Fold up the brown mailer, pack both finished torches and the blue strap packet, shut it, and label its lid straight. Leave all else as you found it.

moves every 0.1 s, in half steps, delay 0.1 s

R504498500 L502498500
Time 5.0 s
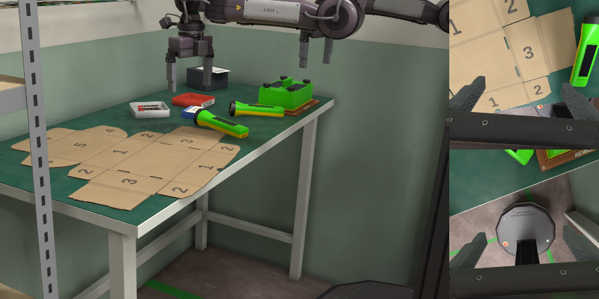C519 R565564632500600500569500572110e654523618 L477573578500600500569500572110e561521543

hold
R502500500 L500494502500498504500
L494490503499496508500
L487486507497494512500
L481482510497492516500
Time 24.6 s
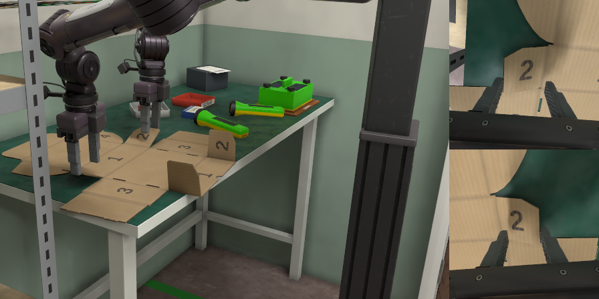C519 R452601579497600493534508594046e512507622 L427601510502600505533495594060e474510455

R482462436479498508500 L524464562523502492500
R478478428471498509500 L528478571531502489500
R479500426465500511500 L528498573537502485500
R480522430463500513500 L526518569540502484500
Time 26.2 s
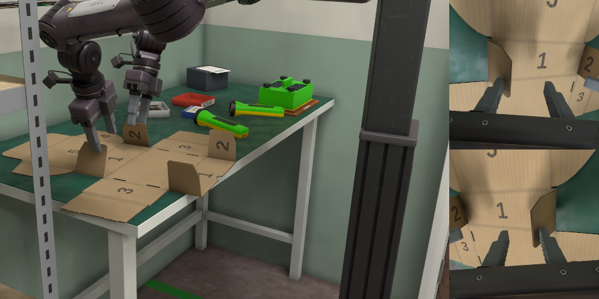C519 R446593562488594469532533589043e515509624 L433592527511594531532467589057e476512454

R529478537523500490500 L500478458477500508500e485472489
R520484526515500493500 L501484470485500507500e486480495
R511492513508500497500 L501492484492500503500
R505496507
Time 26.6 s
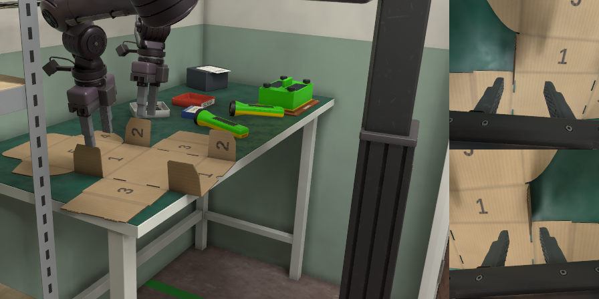C519 R451589569494598484534517592043e512505625 L432588518505598516534483593057e474505450

hold
hold
R522498504502500500540 L517498486500500500540e501488488
R541498510504500498540 L533498467498500500540e509476467
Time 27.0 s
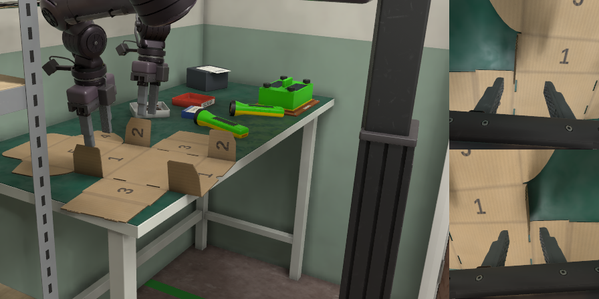C519 R451589570494599484534517593043e512505625 L433588518506598516534483593057e474505450

R561500516506500497540 L549498448498500502540e523474450
R575500517506500497540 L560498437498500502540
R581500519508500497540 L564496432498500502540
R578500521508500497540e523494532 L562496433496500502529
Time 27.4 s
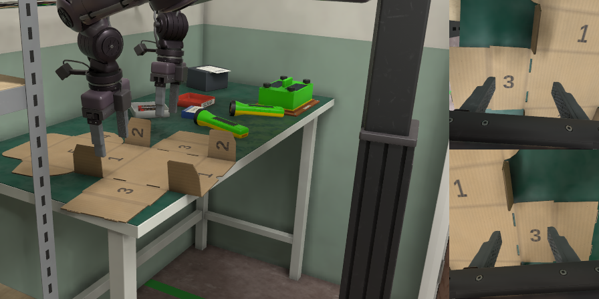C519 R467589574496599490534510593080e520506633 L445588503504599514534485593096e482497435

R572506525508500497530e519486534 L560498433
R565514532506500497500e523490532 L556504433498500500500
R551528541504500498500 L536522431498500500500
R534542549 L514540433498500500500
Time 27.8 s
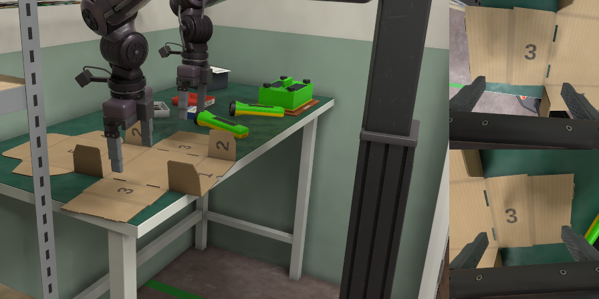C519 R480591579498600495534505594110e524504639 L456589490504599512534487593110e488489426

R520556544 L497558444
R513564533502500500500 L490568455
R507558517 L492566475
R504548504500500500500 L499556492
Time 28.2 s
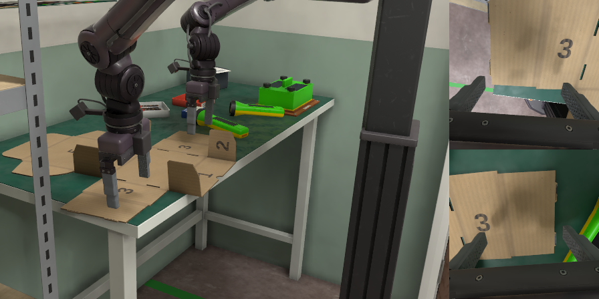C519 R484605588498600496534504594110e531508642 L455604477504599512534487593110e491490424

R502532500 L502538500
R502520500 L504524500
R502510498 L506510505
R501506494 L505502509
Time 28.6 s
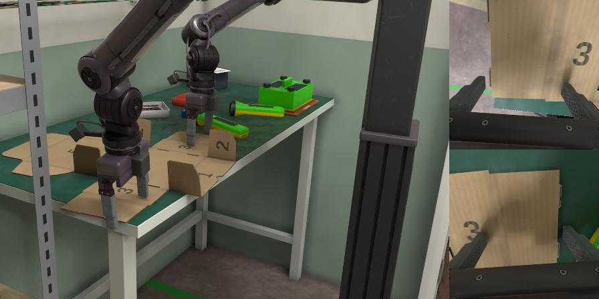C519 R484610588498600497534504594110e531510641 L455611477504599512534488593110e491494426

R499504488 L501498508
R496504478 L501498506
R492504473 L503498506
R492502473 L505498507
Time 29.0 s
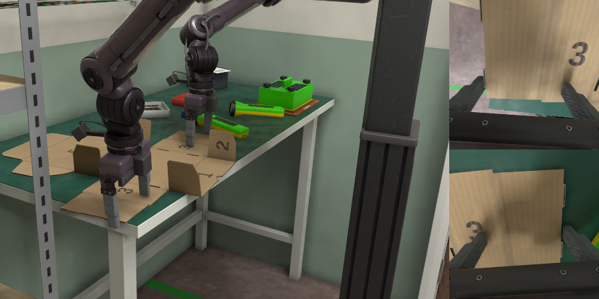C519 R484610586499600498534503594110e530510639 L455611479504599511534488593110e491495427

R496498478 L507490513
R497492484 L508480519500500500500
R499478488498500500500e488490499 L510474527492502503500
R499466488502500500500 L513472531483502507500
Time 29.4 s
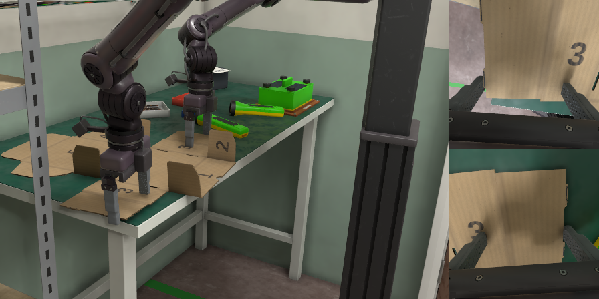C519 R483610585499600498534502594110e529511638 L455608478503600507533492594110e491494426

R498462480508500497500 L515470535481502506500
R493462471517500493500 L514468539481502506500
R487462461521500492500e428484433 L518468546481502506500
R482464450519500494500e419468424 L519468554483502507500
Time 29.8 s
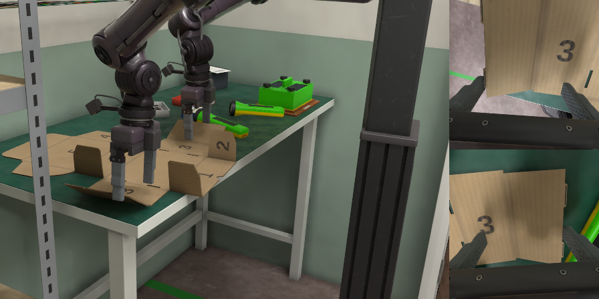C519 R483602583504599512534488593110e522509633 L457601483496599488533513594110e488497429

R480468438510500497500e432466428 L522472564491502505500e468532547
R476474430e449470441 L524476568e464516543
R473486423481498508500e478482476 L526484571515500493500e470496523
R475500425467498513500e507500515 L528494573529500489500e490484499
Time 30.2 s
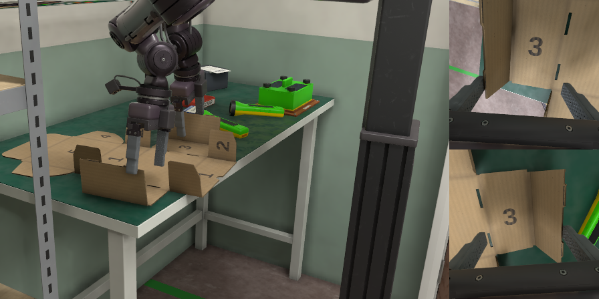C519 R478594570508598520534479592110e506502617 L461595496493598482533519592110e481503440

R478516436460498516500 L526508565535500487500
R484532450458498516500 L523520554537502485500
R491542471459500514500 L514526539537500485500
R495538486461500514500 L508524525535500489500
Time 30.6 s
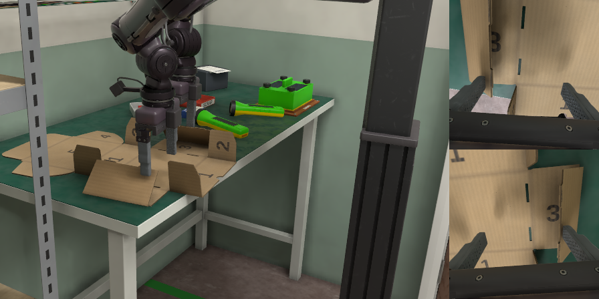C519 R473598557498600494534506594110e509503620 L466598508503600508534491594110e482501437

R499514494471500511500 L505512511525500492500
R504496500483500507500 L502498498512500497500
R507480509502500500500 L499480488496500502500
R510466521517500493500 L494466477483500507500
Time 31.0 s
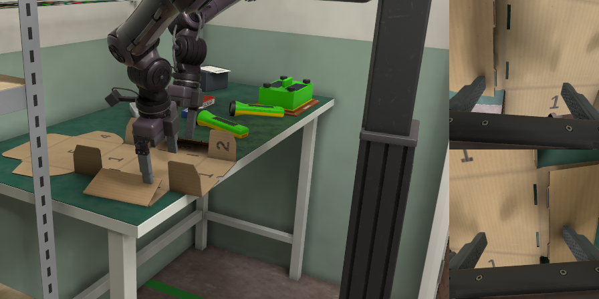C519 R473600556492597478533523591110e517507630 L467600510508597522533477591110e485499432

R514460541517500493500e483472507 L486462457481500506500
R522464562514500495500e501470530 L480466438486500505500
R529490575e524482544 L476490432492500503500
R528516571e536494545 L478516434
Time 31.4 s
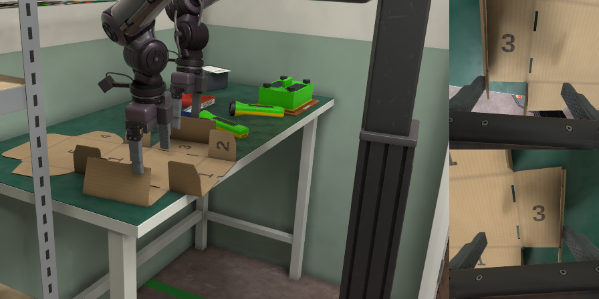C519 R476592566496599490534511594110e516502633 L462592499504599510534489593110e485493430

R520518544 L490516457
L497504486
R502500502
hold
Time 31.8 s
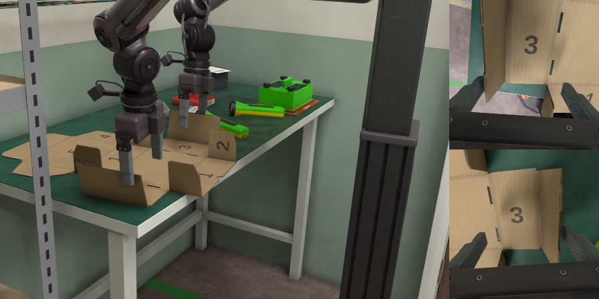C519 R480595574496599490534511594110e521501639 L460595491504599510534490593110e487490426

hold
R502500500 L502500504
R498508498 L489508509
R494518495 L474518516
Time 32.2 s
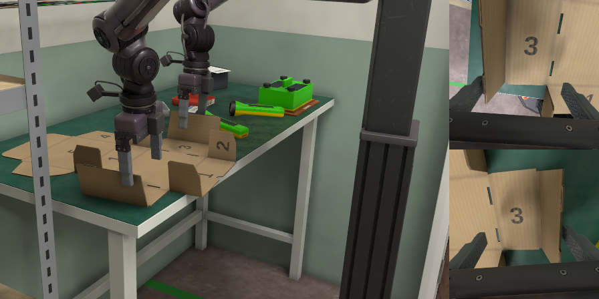C519 R479596574496599490534511594110e521501639 L459596492504599510534490593110e487490427

R491528493 L458528522
R487536491 L451536528
R489542489 L470542525
R493542487 L492542519
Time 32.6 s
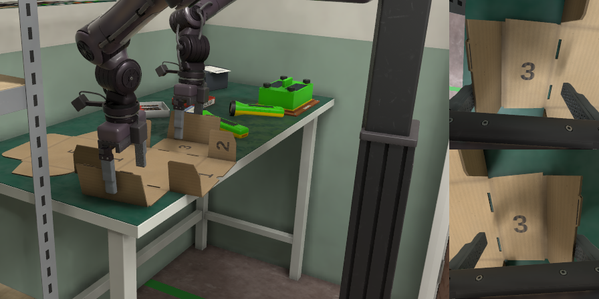C519 R477603572497599490534510594110e520504635 L450603497504599510534489593110e483497433

R497532488 L505532512
R499522488 L509520513
R497508484 L510508519
R494502477 L510502525
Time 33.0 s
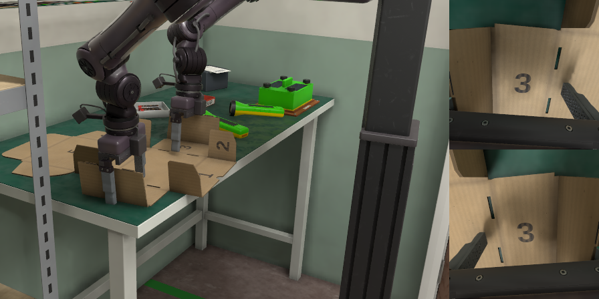C519 R475609570497600491534509594110e518507631 L450609499503600509534490594110e482502438

R494498479 L508496521
R495490488 L507490515
R495478486e494488503 L507478517
R497466484 L508466519
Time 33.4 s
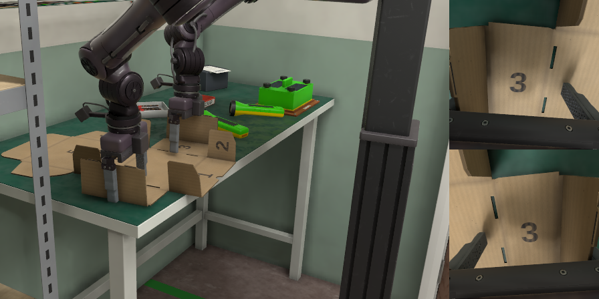C519 R475609569497600493534508594110e517508628 L450608501503600508534492594110e482503439

R496454478 L510456525
R495450471 L513450531
R491448465 L515450537
R489452461 L515454537
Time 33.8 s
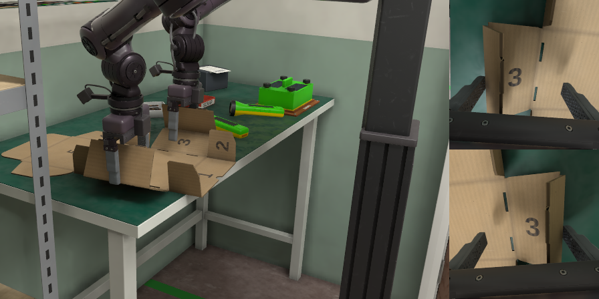C519 R474599566497600493534508594110e515504629 L451599503503600507534492594110e481501437

R493470471 L511472529
R499492488 L505492512
R509510515 L497510488
R515516533 L489516467
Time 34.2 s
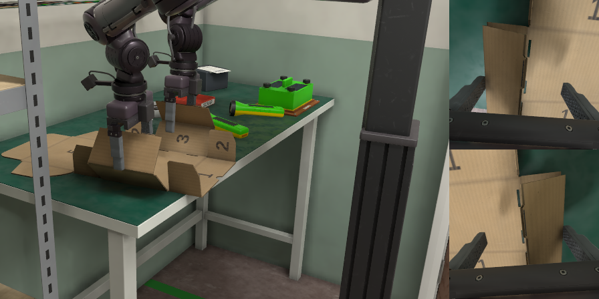C519 R473594563497600492534509594110e513503627 L452594506503600508534491594110e480500438

R516490542e520486540 L487488461
R515452535500500504500 L491450467502500502500
R511422517505500514500 L499420484507500515500
R506412501508500525500 L506412501510500525500
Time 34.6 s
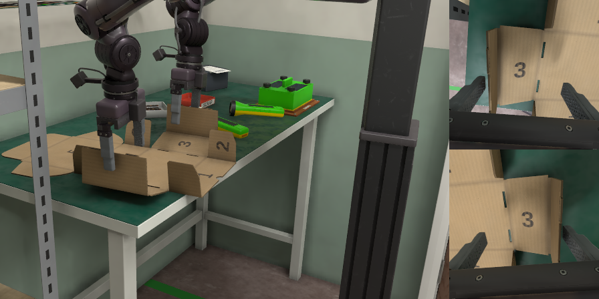C519 R475589570494599491534510594110e517500636 L449589499501599511534490593110e483495433

R502442496506500519500 L508442503506500519500
R502480500503500506500
hold
R498502502
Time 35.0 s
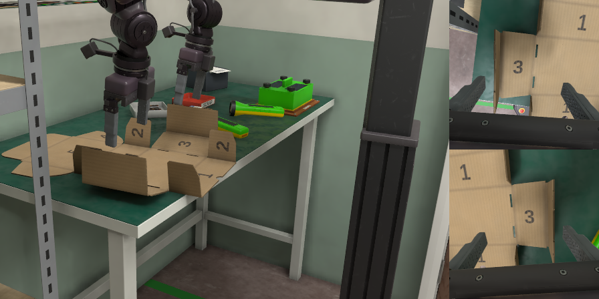C519 R476579570483598495532510594110e518496639 L450579499490598515535490593110e487486426

hold
hold
R508498499
L506498499
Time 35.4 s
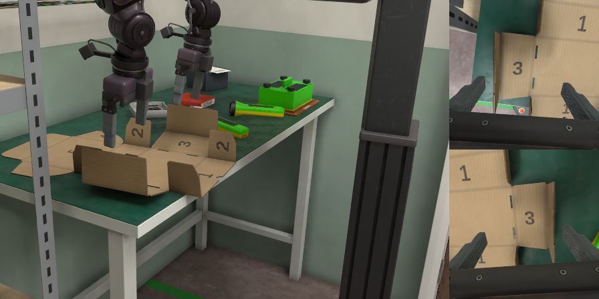C519 R475579570483598495532510594110e518496639 L450579499491598515535489593110e487486426

hold
hold
hold
hold
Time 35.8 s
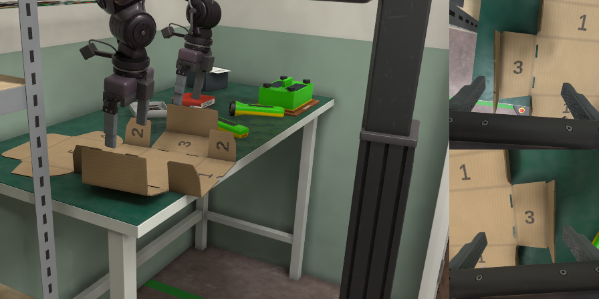C519 R476579570484599495532510594110e518496639 L450579499491598515535489593110e487486426

R509500493502488498460 L505498509498512502460
R514500481504472496460 L509498517494526501460
R517500471507460495460e472490473 L510500523492540499460
R519502464509450495500e463484465 L509502529490550499500
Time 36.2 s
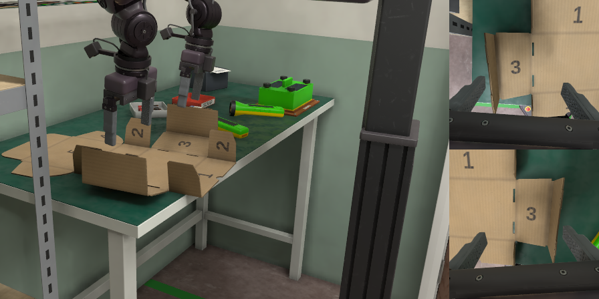C519 R478580567486599495519507598110e516496637 L451579502492599513548492587108e486488427

R522502462511446495460e455472460 L511502531490552499465
R524502462509446493468e450458453 L511502531490552499500
R524500462509446493500e452458449 L513502529490552499500e466520541
R523502464509446493500e457462444 L513504529490552499500e462506543
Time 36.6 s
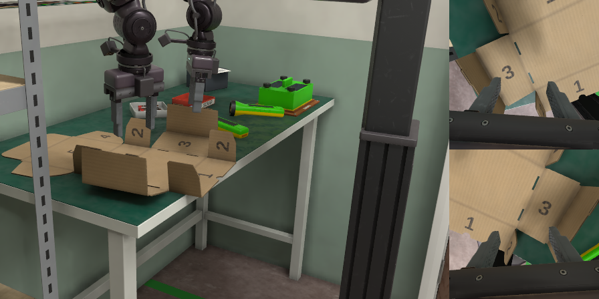C519 R482580558493600498477500597065e507490628 L453580508498600508579497562066e480494434

R525508464511446495500e463468440 L511508529492554501500e458494542
R529514465510446499500e473484441 L509514529492554501500e458488542
R537524467508446503500e483502448 L510522527494552499500e468498541
R541532468508446505500 L510528527496552500500
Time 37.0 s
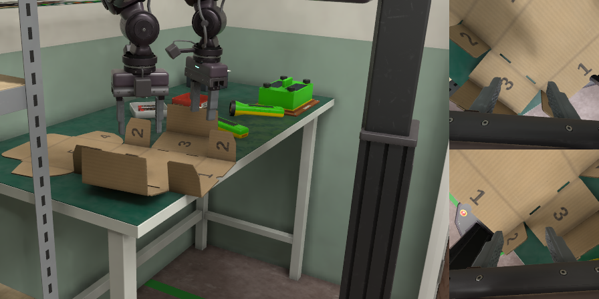C519 R487583550495600503439494579060e499484615 L455583514500600502597500524066e471494443

R545540470507446507500 L508536525498554500500
R547546470509446511500e498532452 L508546525498554500500
R543560472509452513500e504544452 L508562523500550502500
R536572477507460513500e517562465 L506574521500544502500
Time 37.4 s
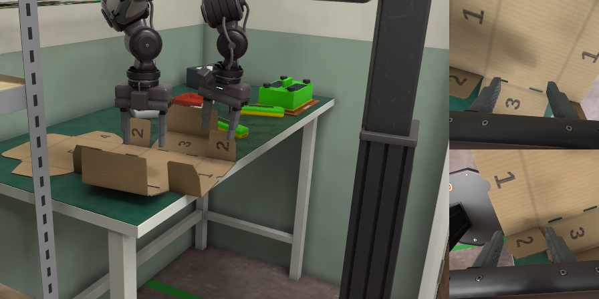C519 R498595542485599507411484543060e497491601 L457595520500600500598500479066e468499453

R521570488505478511500e529572489 L503570512500528500500
R508560497503494508500e534568503 L503558506500512500500
R502544502501498506500e528548507 L504542502
R502528502501500506500e516528505 L502528500
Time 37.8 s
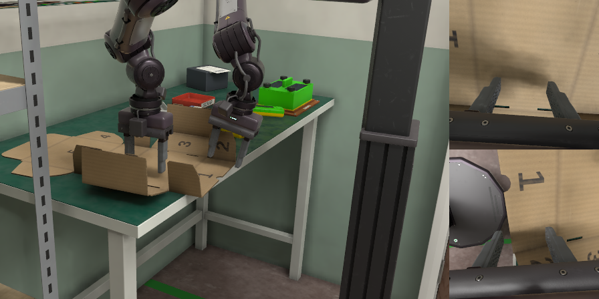C519 R500608540479597508408477533060e502503599 L457608522500600500594500466066e468503457

R498512504501502506500e510516503 L502520500
R494500503501500506500e508510505 L502518500
R488496505501500508500 L502520500
R487494507503500508500
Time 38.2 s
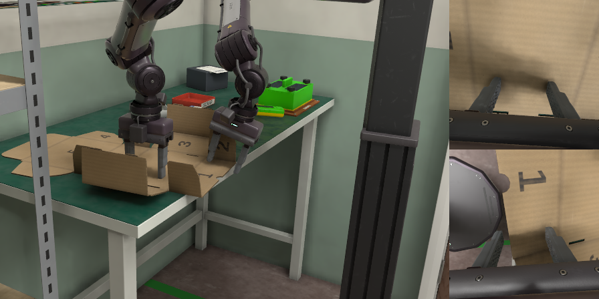C519 R499610540474596509410472533060e505508600 L457610522500600500594500466066e469504458

R489488505
R492480501500500502500
R494472503500500502500
R489464505502500504500
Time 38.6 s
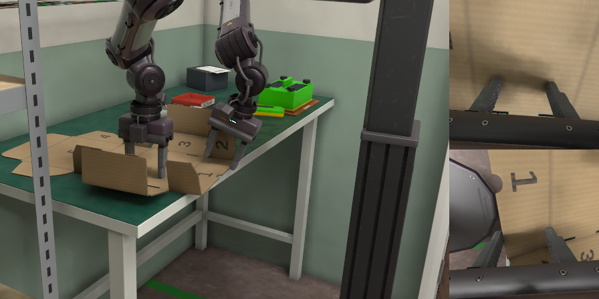C519 R498606541471595510411469532061e505507601 L457610522500600500594500466066e468505458

R485462507503500506500
R481460508503500508500
R475460512501500508500e484472499
R469462513501502508500e480466500
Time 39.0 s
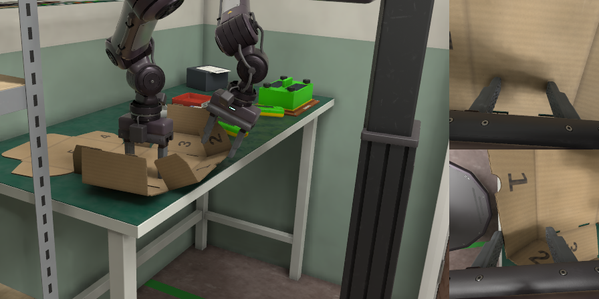C519 R496599542467594512412465531061e504505601 L457610522500600500594500466066e468505458

R461470514
R456482518500500500500
R456498520497500488500
R458516518492500475500
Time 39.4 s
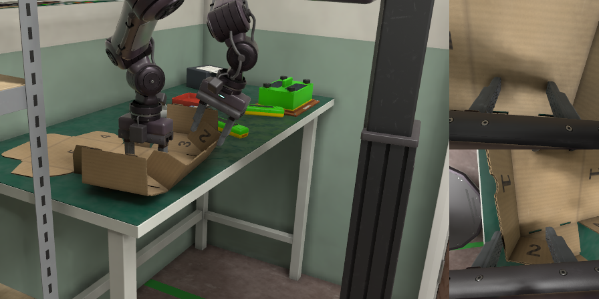C519 R488594544468594512412466532061e501499603 L457610522500600500594500466066e468505458

R463536515487500469500
R471552511487500469500
R481556508489500471500
R489554505490500475500
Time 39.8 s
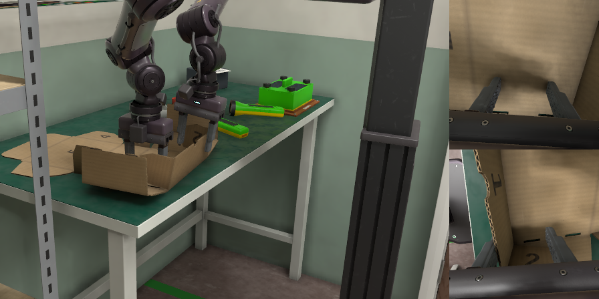C519 R482603547491599504406490534061e502499609 L457610522500600500594500466066e468505458

R496544502493500485500
R498534502
R498522502
R498522504
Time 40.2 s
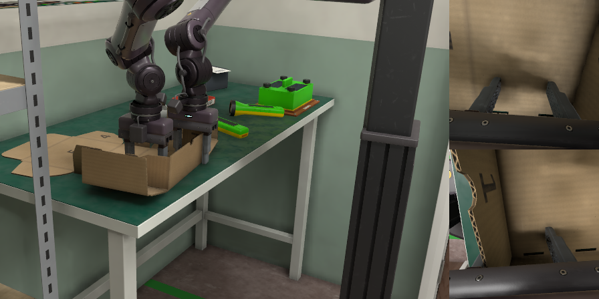C519 R481610547499600500406499534060e504503607 L457610522500600500594500466066e468505458

hold
R500522504
hold
hold
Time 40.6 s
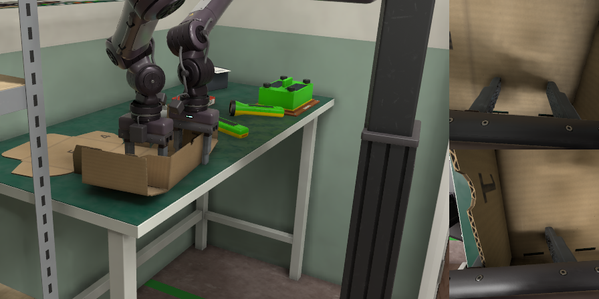C519 R481610547497600501406497534060e504503607 L457610522500600500594500466066e468505459

L498496498502496500500
L492468497502490500500
L478432498500484500500
L464414499500482500500
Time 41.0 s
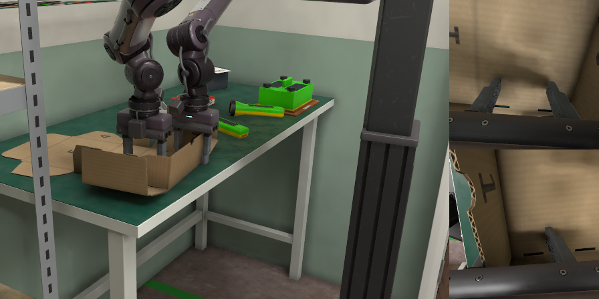C519 R481610547497600501406497534059e504503607 L455605522500600500596500470066e468504457

L440434499500478500500
L413460502500476500500
L401474503500476500500
L401482503500476500500
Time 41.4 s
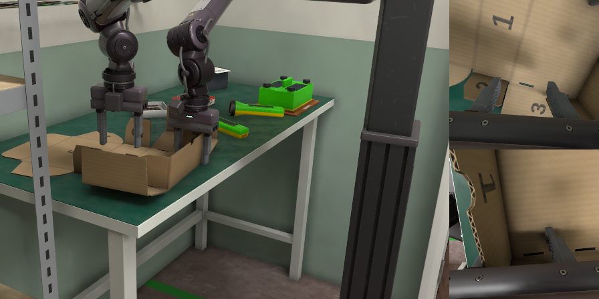C519 R481610547497600501406497534059e504503607 L440592522500600500599500487066e466498457

L414506500500478500500
L434530498500482500500
L466544495500490500500
L497546494500496502500
